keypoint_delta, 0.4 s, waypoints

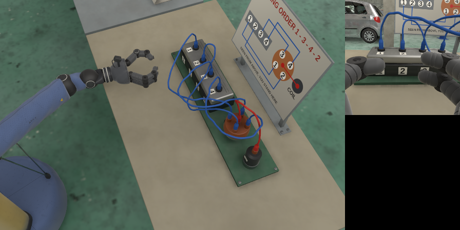R -80 1112 913, 96 0 28, 28 0 -96, 50, tips 0 -37 160, 15 35 161, -15 35 162. Base. Camera 1251, -1 85 52, 100 1 0

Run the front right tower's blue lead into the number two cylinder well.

R428501480501499499501499499t500500500i500500500m500500500 B500500500
